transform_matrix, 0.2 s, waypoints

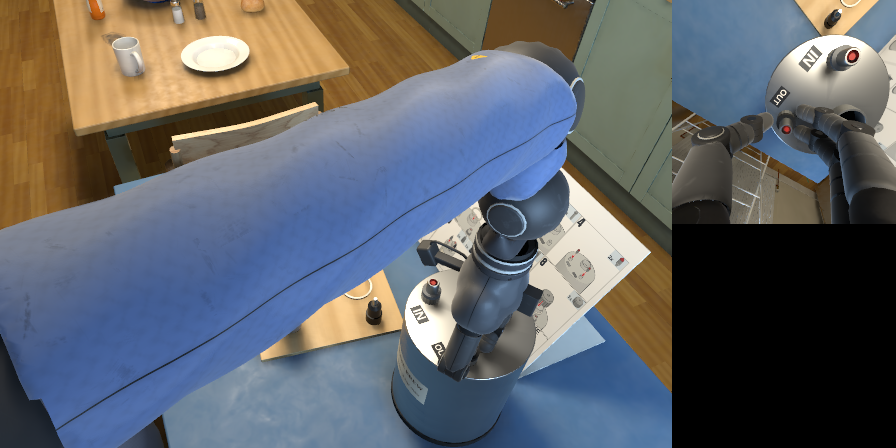R 882 -348 242, 0 0 -100, 71 70 0, 28, tips 0 -26 177, 15 25 178, -15 25 178. Base. Camera 651 -658 845, 13 67 -73, 98 -19 0
matrix: -0.702 0.712 -0.004 0.882 0.712 0.702 0.000 -0.348 0.003 -0.002 -1.000 0.242; gripper: 0.028; thumb: 0.000 -0.026 0.177; index: 0.015 0.025 0.178; middle: -0.015 0.025 0.178
base: 0.000 0.000 0.000

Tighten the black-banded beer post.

matrix: -0.937 0.348 -0.004 0.883 0.348 0.937 0.000 -0.350 0.004 -0.002 -1.000 0.242
